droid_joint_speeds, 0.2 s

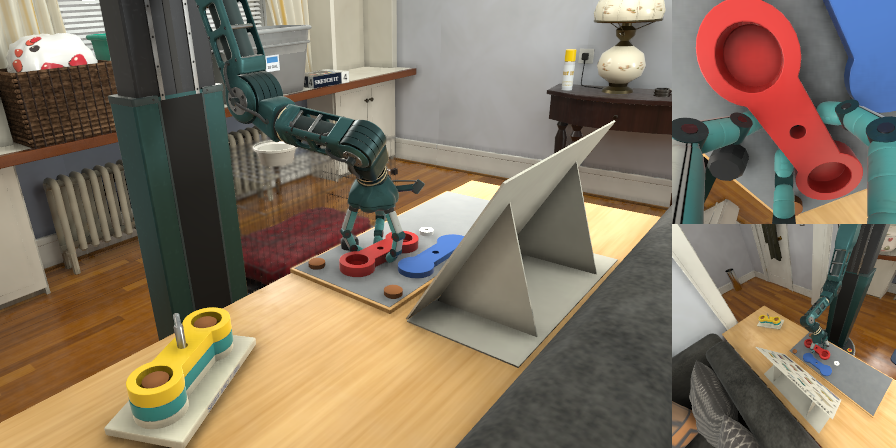R joints -4 11 73 37 -99 70, 407 87 26, 0 0 -100, 43 -90 0, 47, tips 0 -28 150, 36 21 152, -23 13 150. Torso joints 752. Base. Camera 1026 -680 490, -63 67 -38, 74 67 -5

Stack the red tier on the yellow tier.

[0.00, 0.00, -0.01, 0.00, 0.00, 0.00, 0.78, 0.000, 0.000, 0.000, 0.000, 0.000, 0.000, 0.000, 0.000, 0.000, 0.000, 0.000, 0.000, 0.00]
